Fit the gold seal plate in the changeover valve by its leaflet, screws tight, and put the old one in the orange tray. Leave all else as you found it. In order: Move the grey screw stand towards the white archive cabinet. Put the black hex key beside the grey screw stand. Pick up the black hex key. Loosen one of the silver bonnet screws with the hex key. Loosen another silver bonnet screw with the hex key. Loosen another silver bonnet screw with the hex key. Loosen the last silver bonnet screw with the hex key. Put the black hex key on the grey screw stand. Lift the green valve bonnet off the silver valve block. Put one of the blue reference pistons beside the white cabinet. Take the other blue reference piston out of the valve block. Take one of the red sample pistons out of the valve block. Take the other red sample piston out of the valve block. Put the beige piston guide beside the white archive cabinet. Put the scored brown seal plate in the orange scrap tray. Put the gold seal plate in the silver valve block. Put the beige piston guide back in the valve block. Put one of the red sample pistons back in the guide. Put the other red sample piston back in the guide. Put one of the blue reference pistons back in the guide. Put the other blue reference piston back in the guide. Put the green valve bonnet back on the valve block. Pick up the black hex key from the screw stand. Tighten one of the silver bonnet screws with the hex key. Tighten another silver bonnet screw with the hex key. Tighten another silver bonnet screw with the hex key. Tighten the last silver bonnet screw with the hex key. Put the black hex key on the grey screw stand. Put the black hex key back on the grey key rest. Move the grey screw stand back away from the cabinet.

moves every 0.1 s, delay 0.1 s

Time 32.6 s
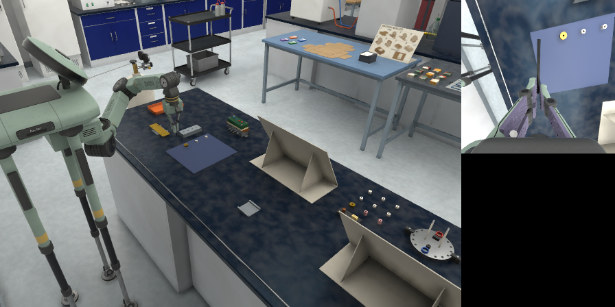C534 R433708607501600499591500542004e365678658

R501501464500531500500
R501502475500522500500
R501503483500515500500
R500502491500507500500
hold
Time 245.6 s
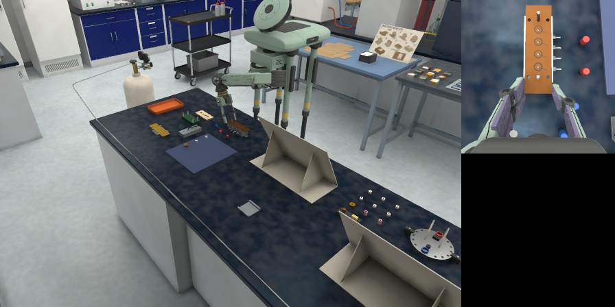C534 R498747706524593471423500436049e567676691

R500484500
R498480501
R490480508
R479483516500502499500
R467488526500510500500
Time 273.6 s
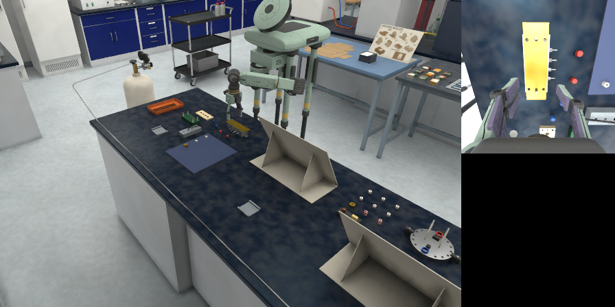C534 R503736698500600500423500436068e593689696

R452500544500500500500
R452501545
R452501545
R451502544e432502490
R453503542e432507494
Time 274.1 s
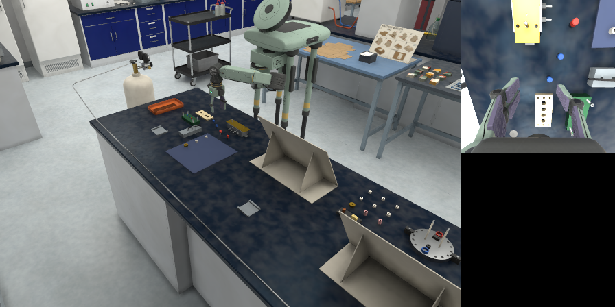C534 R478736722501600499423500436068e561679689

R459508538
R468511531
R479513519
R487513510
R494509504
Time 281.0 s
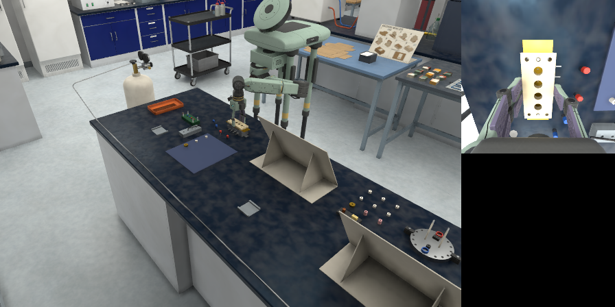C534 R512744690500600500423500436055e601696700

hold
hold
R500500500500500500510
hold
hold
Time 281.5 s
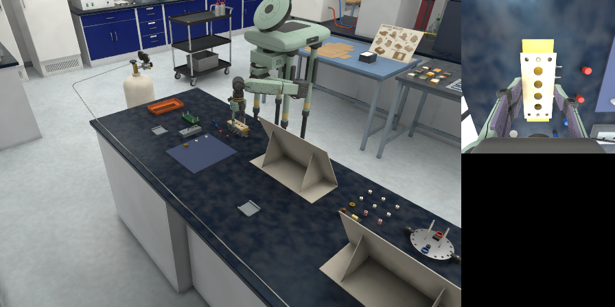C534 R512745690500600500423500436056e601696700

hold
hold
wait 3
R500497500
R500492500
R500487500
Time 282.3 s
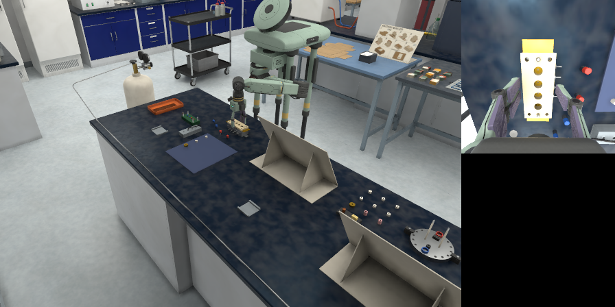C534 R512745690500600500423500436066e601696700

R499485499
R492483490
R484483480
R476490470
R471499463
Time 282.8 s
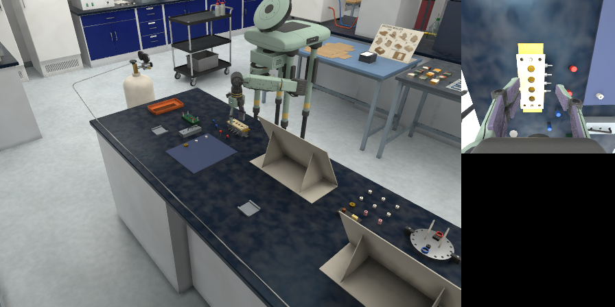C534 R508736686500600500423500436066e596692698

R472508464
R478515472
R486517482
R493515491
R497509496
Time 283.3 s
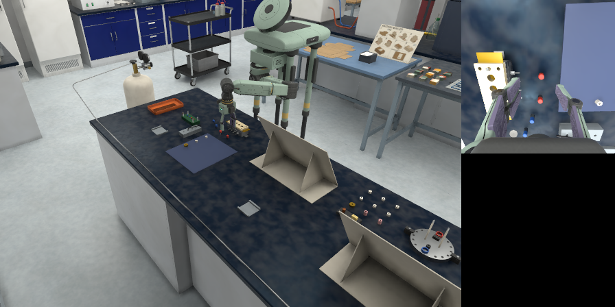C534 R496740671500600501423501436066e583693691

hold
hold
hold
hold
R501507500500499500460
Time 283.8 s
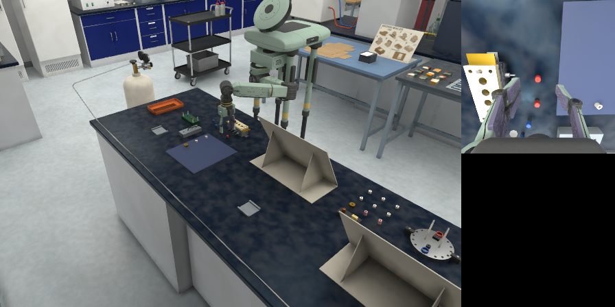C534 R495743670500600500423500436066e582694690

R501514500
R500518500
R500519500
R500516500
R500512500
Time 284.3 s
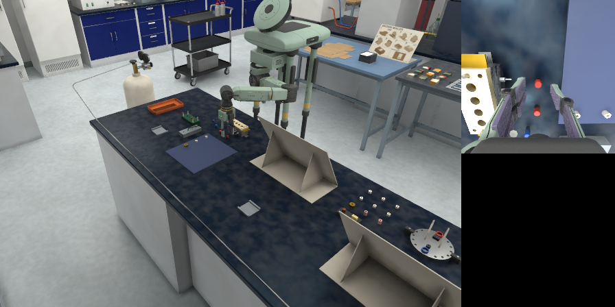C534 R496751669500600500423500436042e583697690

R499506501
hold
R500501500
hold
hold
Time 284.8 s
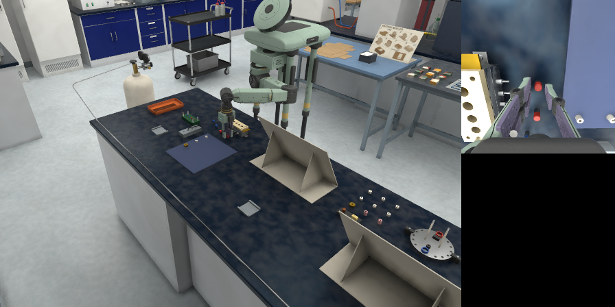C534 R495753670500600500423500436026e583699690

hold
R500499500500500500474
hold
R500500500
hold
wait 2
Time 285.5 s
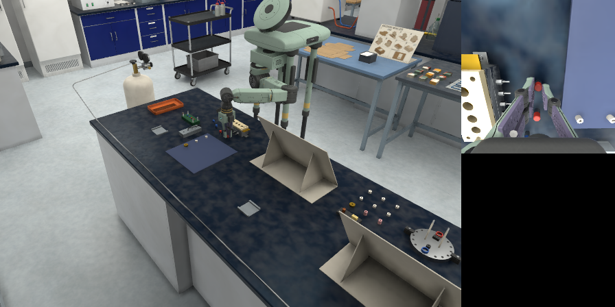C534 R495753670500600500423500436014e583699690

hold
hold
hold
hold
R500497500
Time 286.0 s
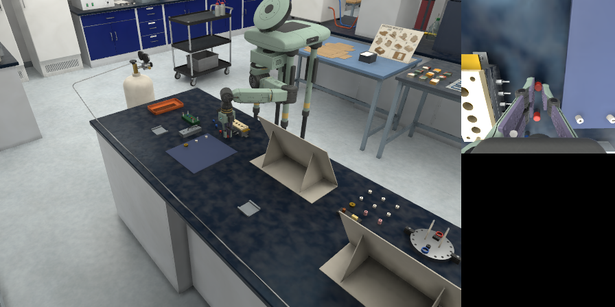C534 R495753670500600500423500436013e583699690

R500493500
R500490500
R500486500
R503476502
R507467505
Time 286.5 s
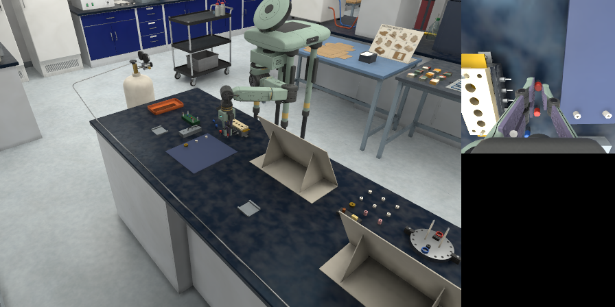C534 R495749670500600500423500436012e583697690

R517462512
R527462519
R536471525e534480524
R539485528e539480530
R532502523e534492525
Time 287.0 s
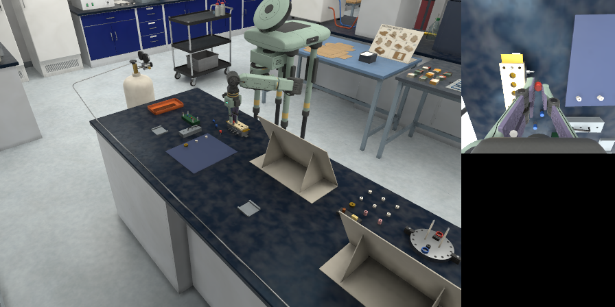C534 R506731677500600499423499436012e593688697

R522514516
R511519508
R504519503
R501513500
R500509500
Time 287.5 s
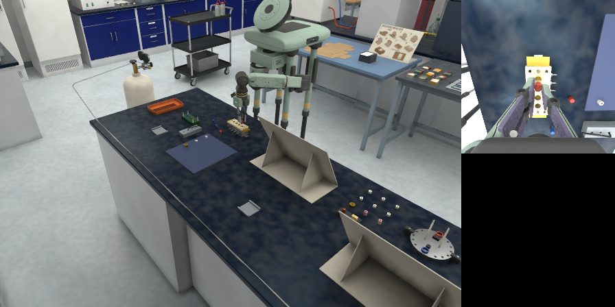C534 R516737685500600500423500436012e604688704

hold
hold
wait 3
R500501500
R500504500
R500506500
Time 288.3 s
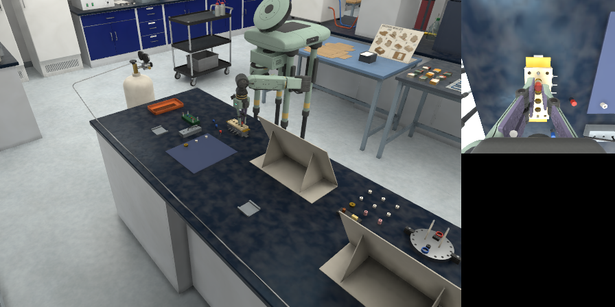C534 R516739685500600500423500436012e604689704

R500506500
R500505500
R500505500
R500504499
R500502499
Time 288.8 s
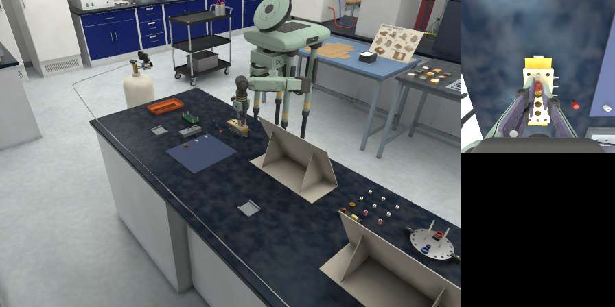C534 R516742685500600500423500436012e604691704

hold
hold
R500501500500500500511
hold
hold
hold
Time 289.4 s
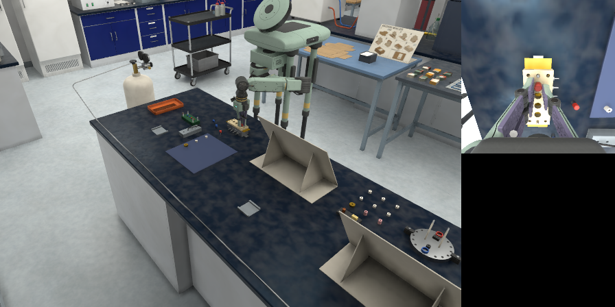C534 R516743684500600500423500436021e604691704

hold
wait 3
R500497500
R500493500
R500489500
R497487500
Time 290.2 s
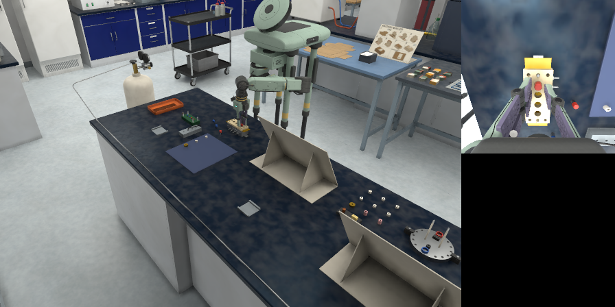C534 R516741684500600500423500436024e604690704

R485485500
R470484499
R453490498
R443500498
R447511498
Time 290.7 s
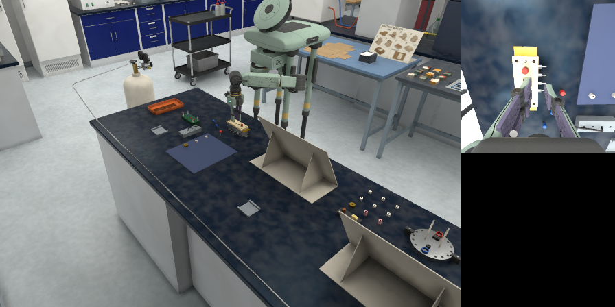C534 R505734684500600500423500436024e593685698

R456517498
R472519499
R486518499
R495512500
hold
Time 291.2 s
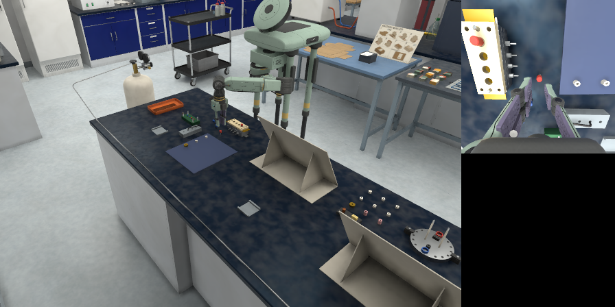C534 R485742683501600500423501436024e575686689

hold
hold
hold
R500507500
R500513500500501500500
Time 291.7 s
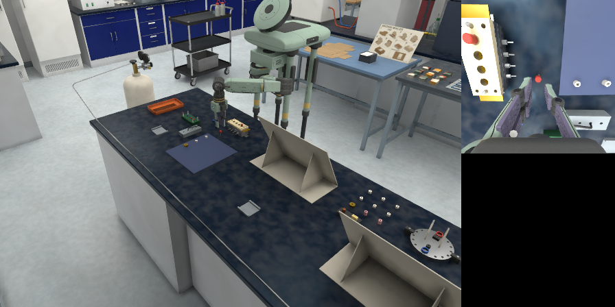C534 R485743683500600500423500436024e575687689

R500518500
R500519500
R500517500
R500512500
R500506500
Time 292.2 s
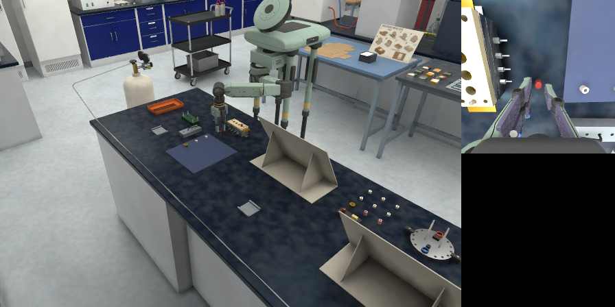C534 R485751683500600500423500436024e575691688

R500502500
hold
hold
R500500500500500500476
hold
hold
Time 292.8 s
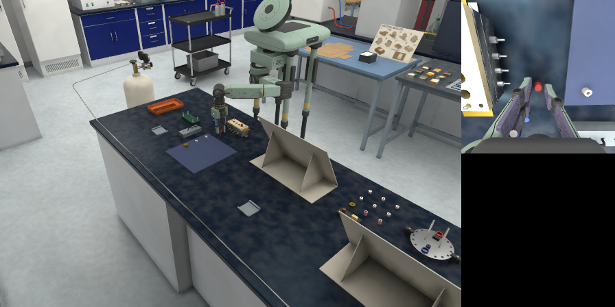C534 R485753683500600500423500436022e575692688

hold
hold
hold
hold
hold
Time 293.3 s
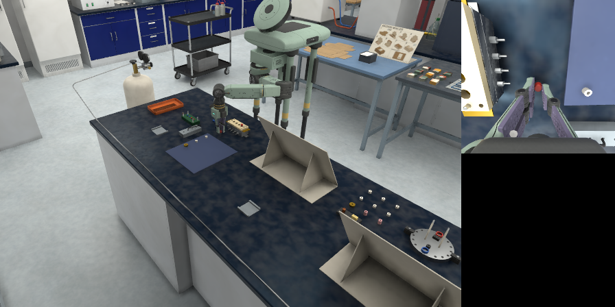C534 R485753683500600500423500436013e575692688

hold
hold
R500497500
R500493500
R500489500
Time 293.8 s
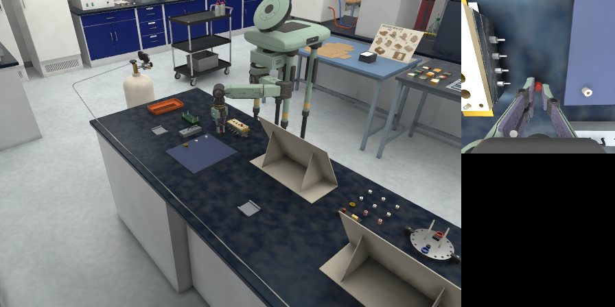C534 R485752683500600500423500436012e575691688

R501486500
R504477500
R510467502
R524461505
R538462507
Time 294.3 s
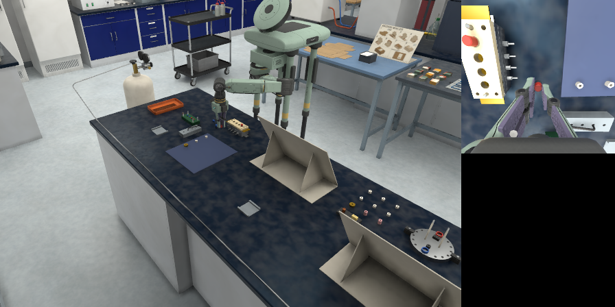C534 R487742684500600500423500436012e577686690

R548472509
R550487510
R541504509
R529515506
R515520503
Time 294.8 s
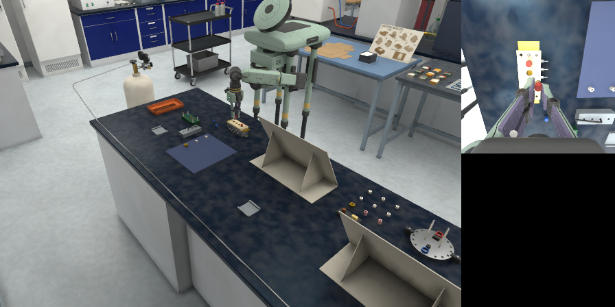C534 R509731688499600499423499436012e598684701

R505518501
R500513500500500500500
R500509500
hold
hold
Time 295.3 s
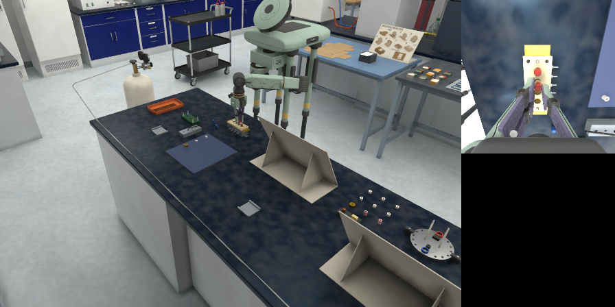C534 R513739689500600500423500436012e601689702

hold
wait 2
R500501500
R500504500
R500505500
R500505500
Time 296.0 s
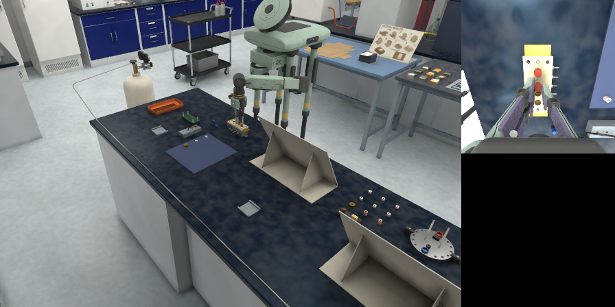C534 R513740689500600500423500436012e602689702

R500506500
R500506500
R500504500
hold
hold
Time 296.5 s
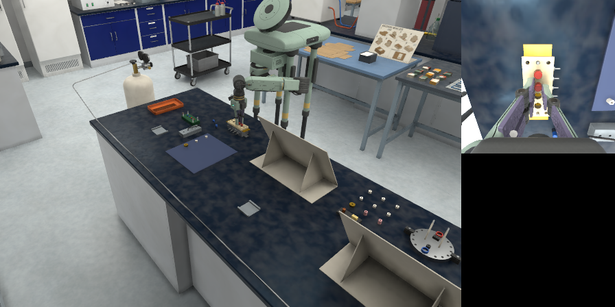C534 R513742689500600500423500436012e602690702

R500501500500500500511
hold
hold
hold
hold
hold
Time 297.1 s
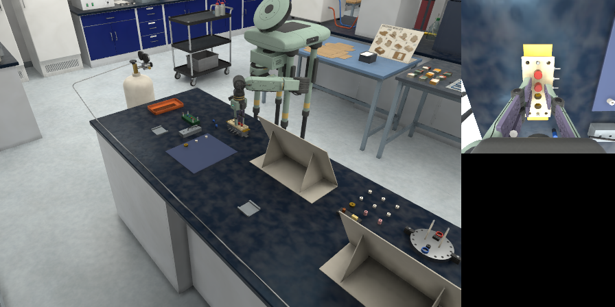C534 R513743689500600500423500436024e602691702

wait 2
R500497500
R500493500
R500489500
R498487501
R489486504
R477485508
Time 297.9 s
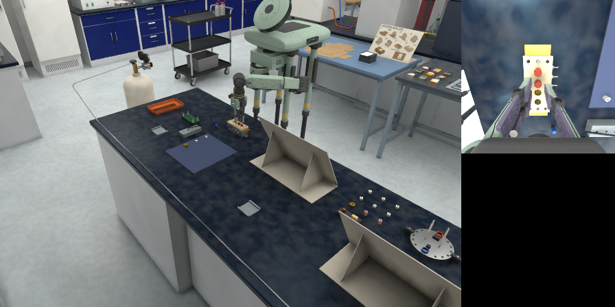C534 R512739689500600500423500436024e601689702

R463489513
R453495516
R450503518
R450508518
R459513515
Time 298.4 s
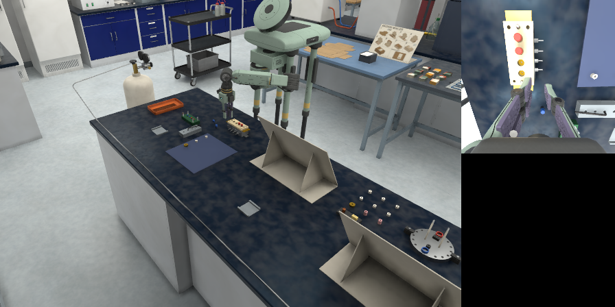C534 R493735696500600500423500436024e583682694

R470516510
R481516506
R490514503
R496508502e498500499
hold
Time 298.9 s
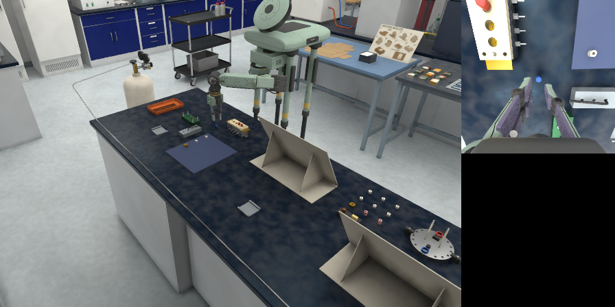C534 R478742701500600500423500436024e568683689

R500500500
hold
hold
hold
R500507500
R500514500
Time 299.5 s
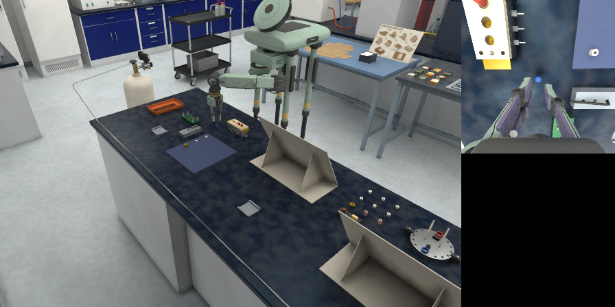C534 R478743701500600500423500436024e568682689

R500518500
R500518500
R500516500500499500500
R500512500
R500507500
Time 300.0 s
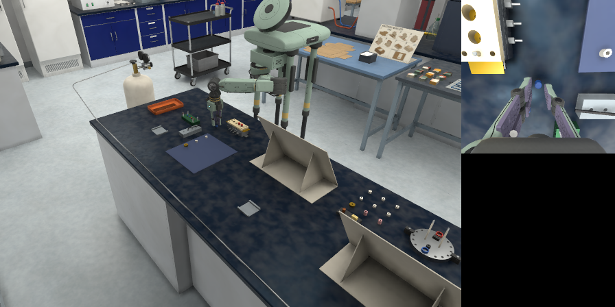C534 R478751701500600500423500436024e567686687

hold
hold
hold
R500500500500500500476
hold
hold
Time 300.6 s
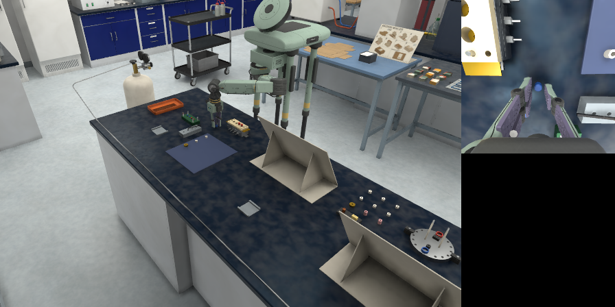C534 R478753701500600500423500436021e567687687

hold
hold
hold
hold
hold
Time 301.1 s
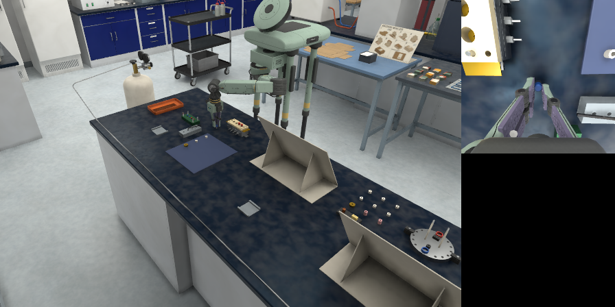C534 R478753701500600500423500436013e567687687

hold
hold
R500497500
R500493500
R500489500
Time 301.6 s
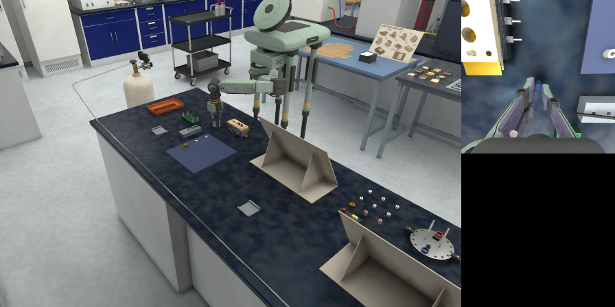C534 R478752701500600500423500436012e567686687

R501486499
R505476498
R512465497
R527460493
R541463490
